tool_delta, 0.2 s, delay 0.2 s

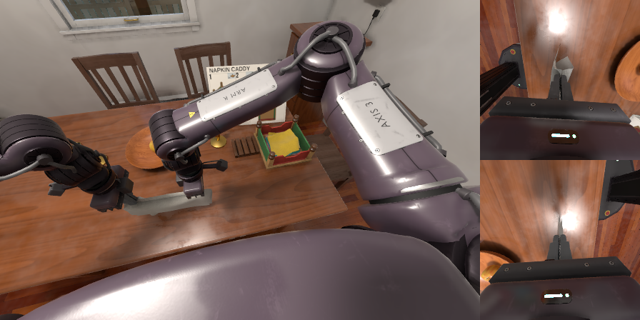R -133 505 216, -1 100 0, 20 0 -98, 2. L -337 488 175, 0 100 0, -20 0 98, 2. Base. Head -12 56. Camera 666, 0 83 56, 100 0 0

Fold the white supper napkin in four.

R547510500500500500498 L453489501500500500501 B500500500
